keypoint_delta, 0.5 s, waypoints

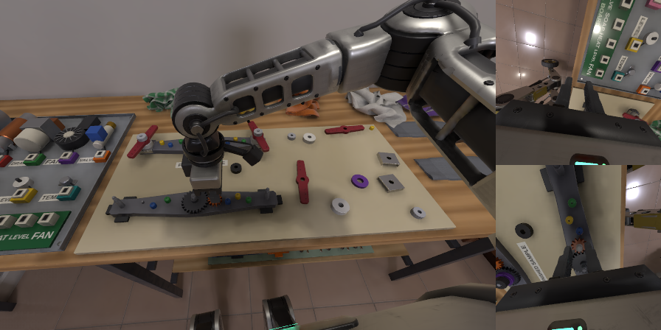R -73 362 232, 0 100 0, 7 0 -100, 24. L -467 256 107, 0 100 0, -7 0 100, 24. Base. Head -10 49. Camera 1270, 0 76 65, 100 0 0

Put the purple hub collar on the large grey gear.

R608470519499500534503500466 L500500500 B500500500 E500500
